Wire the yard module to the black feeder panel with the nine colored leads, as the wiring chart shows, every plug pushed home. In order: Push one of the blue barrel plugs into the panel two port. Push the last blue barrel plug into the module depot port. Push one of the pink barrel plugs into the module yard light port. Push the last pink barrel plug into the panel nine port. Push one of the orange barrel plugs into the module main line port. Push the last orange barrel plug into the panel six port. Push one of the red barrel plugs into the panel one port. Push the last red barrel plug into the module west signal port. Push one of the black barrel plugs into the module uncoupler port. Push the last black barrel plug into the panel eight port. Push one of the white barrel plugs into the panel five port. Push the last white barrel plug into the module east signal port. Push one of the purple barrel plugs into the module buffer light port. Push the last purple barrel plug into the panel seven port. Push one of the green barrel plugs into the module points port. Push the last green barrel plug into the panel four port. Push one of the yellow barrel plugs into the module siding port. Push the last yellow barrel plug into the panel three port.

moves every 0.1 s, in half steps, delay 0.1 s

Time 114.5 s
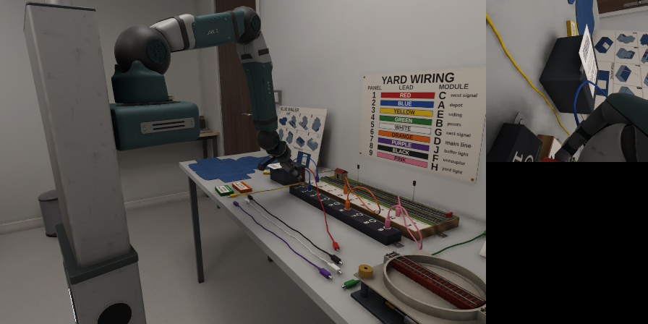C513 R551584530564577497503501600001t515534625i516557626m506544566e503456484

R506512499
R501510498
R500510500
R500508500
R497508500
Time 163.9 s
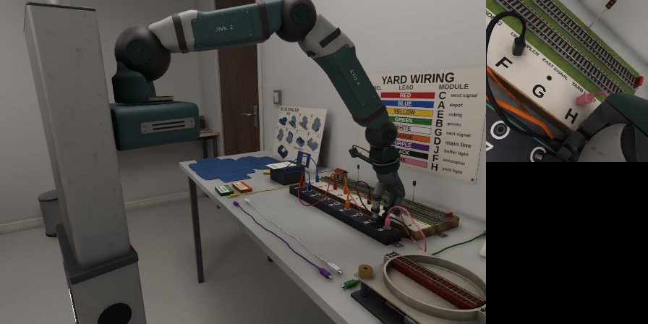C513 R591590445462591485588541524003t515534625i516559626m506544574e531463435

Rt501510497i501491497m500500497
Rt501512496i502489496
Rm500500497
Rt501510497m500500497
Rm500500497
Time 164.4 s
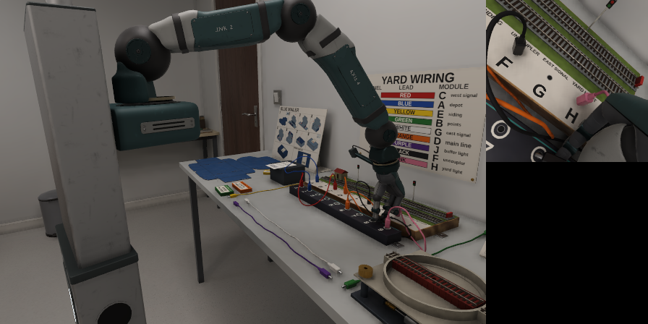C513 R591590445462591485588541524000t515536624i516558625m506544571e531463435

Rm500500497
hold
Rm500500497
R500498500
R497480503499488489500
R492462506496474479500m500500497
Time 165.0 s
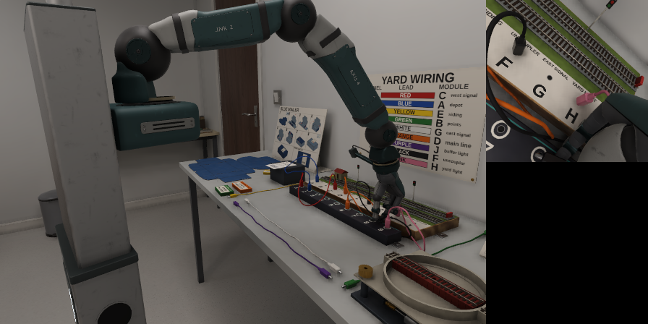C513 R591590445462591485588541524001t515535624i516558625m507544566e531463435

R487462507494466469500
R484476507491464467500
R482486506489462466500m500501498
R482490506488464467500
R481490505487466466500
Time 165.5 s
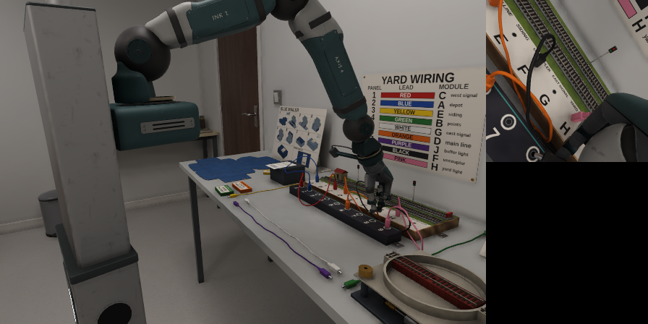C513 R589583446492596473585520548001t515536624i516558625m507544563e527450436

R482490506485466465500
R482494506483466463500
R482496506481468464500
R483500505481470464500
R488504506479472462500
